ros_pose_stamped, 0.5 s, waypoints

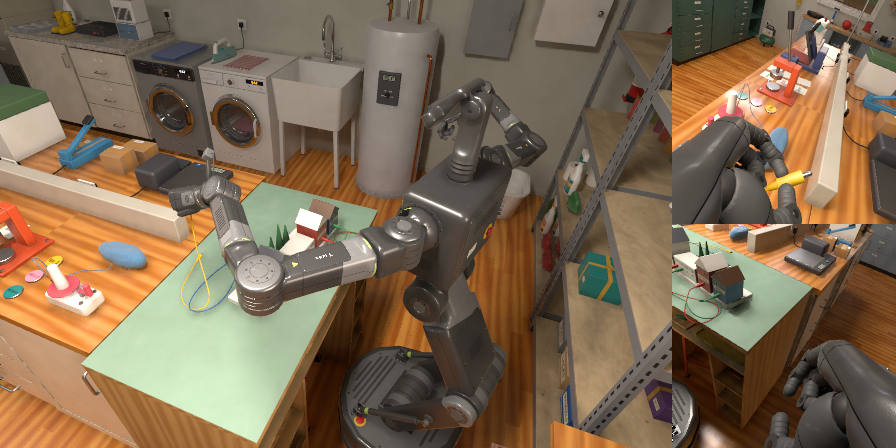R 251 -565 1132, -20 35 -92, 87 50 0, 8, tips 18 30 106, 18 64 108, 6 43 74, -10 40 66, -22 39 60. L 623 374 1196, 65 -48 -60, -58 -81 2, 0, tips 18 -35 106, 19 -55 108, 6 -45 63, -10 -43 55, -22 -42 50. Base. Camera -291 849 1865, 48 -61 -63, -78 -63 2
right_pose: {position: {x: 0.2514, y: -0.5646, z: 1.1318}, orientation: {x: -0.491, y: -0.847, z: -0.105, w: 0.177}}
right_gripper: {position: 0.0082}
right_thumb: {thumb_x: 0.0179, thumb_y: 0.0303, thumb_z: 0.1062}
right_index: {index_x: 0.0175, index_y: 0.0639, index_z: 0.1082}
right_middle: {middle_x: 0.0064, middle_y: 0.0431, middle_z: 0.0737}
right_ring: {ring_x: -0.0100, ring_y: 0.0399, ring_z: 0.0660}
right_little: {little_x: -0.0215, little_y: 0.0386, little_z: 0.0598}
left_pose: {position: {x: 0.6230, y: 0.3738, z: 1.1961}, orientation: {x: 0.852, y: -0.270, z: 0.425, w: 0.145}}
left_gripper: {position: 0.0003}
left_thumb: {thumb_x: 0.0184, thumb_y: -0.0348, thumb_z: 0.1064}
left_index: {index_x: 0.0194, index_y: -0.0555, index_z: 0.1079}
left_middle: {middle_x: 0.0065, middle_y: -0.0448, middle_z: 0.0628}
left_ring: {ring_x: -0.0099, ring_y: -0.0431, ring_z: 0.0555}
left_little: {little_x: -0.0217, little_y: -0.0419, little_z: 0.0504}
base: {forward: 0.0000, left: 0.0000, turn_left: 0.000}

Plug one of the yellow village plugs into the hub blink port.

right_pose: {position: {x: 0.2512, y: -0.5644, z: 1.1321}, orientation: {x: -0.491, y: -0.847, z: -0.105, w: 0.176}}
right_gripper: {position: 0.0087}
right_thumb: {thumb_x: 0.0174, thumb_y: 0.0295, thumb_z: 0.1063}
right_index: {index_x: 0.0174, index_y: 0.0639, index_z: 0.1083}
right_middle: {middle_x: 0.0063, middle_y: 0.0430, middle_z: 0.0738}
right_ring: {ring_x: -0.0100, ring_y: 0.0399, ring_z: 0.0655}
right_little: {little_x: -0.0213, little_y: 0.0386, little_z: 0.0598}
left_pose: {position: {x: 0.5758, y: 0.4303, z: 1.3758}, orientation: {x: 0.773, y: -0.200, z: 0.574, w: 0.181}}
left_thumb: {thumb_x: 0.0196, thumb_y: -0.0455, thumb_z: 0.1008}
left_index: {index_x: 0.0206, index_y: -0.0464, index_z: 0.1028}
left_middle: {middle_x: 0.0065, middle_y: -0.0446, middle_z: 0.0630}
left_ring: {ring_x: -0.0100, ring_y: -0.0432, ring_z: 0.0554}
left_little: {little_x: -0.0215, little_y: -0.0417, little_z: 0.0506}
base: {forward: 0.0001, left: 0.0002, turn_left: 0.000}
